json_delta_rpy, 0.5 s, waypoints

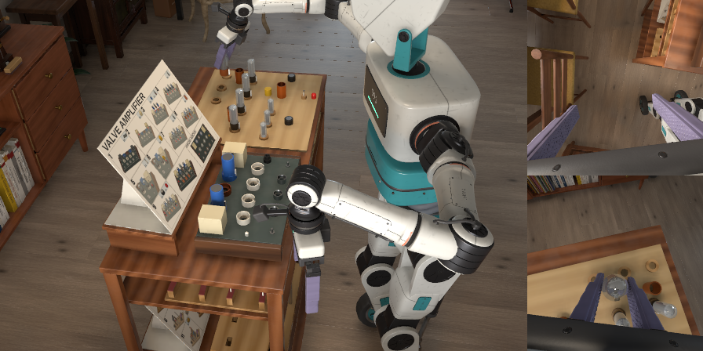R 501 -649 151, 32 -27 -91, -64 -76 1, 39. L 400 441 248, 0 0 -100, 0 -100 0, 128. Base. Camera 546 1246 1233, -7 -76 -65, -99 12 -4

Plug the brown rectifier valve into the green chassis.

{"right": {"position": {"x": 15.9, "y": 194.7, "z": 36.4}, "rotation": {"roll": 0.5, "pitch": 0.2, "yaw": 0.2}, "grip": 0.23}, "left": {"position": {"x": 0.0, "y": 0.1, "z": 0.0}}}
